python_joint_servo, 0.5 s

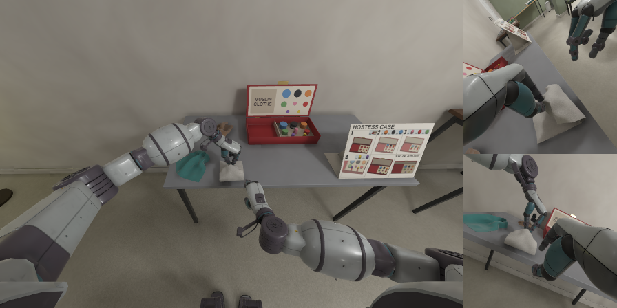R joints 32 50 -76 131 -36 -69 94, 473 -71 79, 51 17 -85, 86 0 51, 24, tips 21 27 153, 22 89 154, 8 54 93. L joints 62 31 -65 88 84 -64 -46, 653 1 87, -1 0 -100, -1 100 0, 0, tips 21 -46 154, 26 -67 156, 9 -56 79. Torso joints 554. Base. Head 0 48. Camera 127 0 733, 67 0 -74, 0 -100 0
right.servo_j([0.551, 0.866, -1.318, 2.291, -0.630, -1.212, 1.640])
right.gripper.move(0.024)
right.move_thumb(0.021, 0.027, 0.153)
right.move_index(0.022, 0.089, 0.154)
right.move_middle(0.008, 0.054, 0.093)
left.servo_j([1.087, 0.543, -1.135, 1.532, 1.468, -1.120, -0.804])
left.gripper.move(0.000)
left.move_thumb(0.021, -0.046, 0.154)
left.move_index(0.026, -0.067, 0.156)
left.move_middle(0.009, -0.056, 0.079)
torso.move(0.554)
base.move(0.000, 0.000, 0.000)
head.move(0.000, 0.837)

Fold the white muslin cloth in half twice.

right.servo_j([0.551, 0.867, -1.318, 2.291, -0.629, -1.211, 1.641])
right.move_thumb(0.022, 0.027, 0.153)
right.move_middle(0.009, 0.054, 0.092)
left.servo_j([1.099, 0.490, -1.126, 1.405, 1.487, -1.125, -0.888])
left.move_thumb(0.023, -0.060, 0.149)
left.move_index(0.027, -0.053, 0.151)
head.move(0.002, 0.836)
